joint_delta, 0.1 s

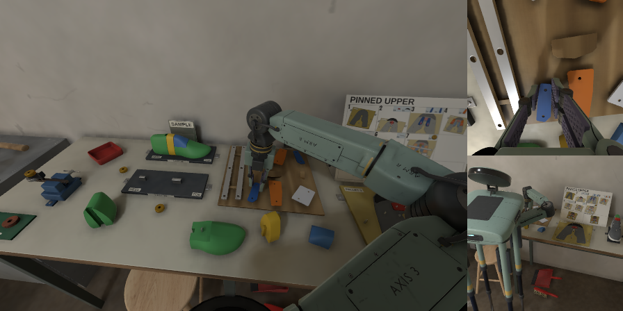R joints 72 106 -84 114 -73 89 60, 654 -100 32, 1 0 -100, -30 -95 0, 23. Torso joints 570. Base. Camera 241 -4 490, 77 -3 -63, -4 -100 0

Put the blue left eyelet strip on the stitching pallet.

R501502503498503502499486 B500500500
